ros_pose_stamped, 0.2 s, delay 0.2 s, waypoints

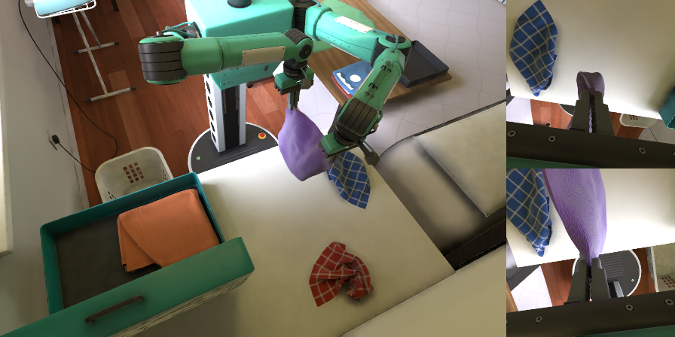R 415 28 1081, 14 1 -99, -1 -100 -1, 4. L 643 30 1082, -15 1 -99, -1 -100 -1, 4. Base. Camera 1031 -426 1847, -49 25 -84, 43 90 3
right_pose: {position: {x: 0.4146, y: 0.0283, z: 1.0814}, orientation: {x: -0.998, y: 0.005, z: -0.069, w: 0.004}}
right_gripper: {position: 0.0042}
left_pose: {position: {x: 0.6434, y: 0.0305, z: 1.0817}, orientation: {x: -0.997, y: 0.007, z: 0.074, w: 0.005}}
left_gripper: {position: 0.0044}
base: {forward: 0.0000, left: 0.0000, turn_left: 0.000}

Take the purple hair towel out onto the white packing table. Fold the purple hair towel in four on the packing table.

right_pose: {position: {x: 0.4140, y: 0.0420, z: 1.1560}, orientation: {x: -0.999, y: 0.001, z: -0.052, w: 0.002}}
right_gripper: {position: 0.0000}
left_pose: {position: {x: 0.6443, y: 0.0535, z: 1.1559}, orientation: {x: -0.998, y: 0.001, z: 0.055, w: -0.001}}
left_gripper: {position: 0.0037}
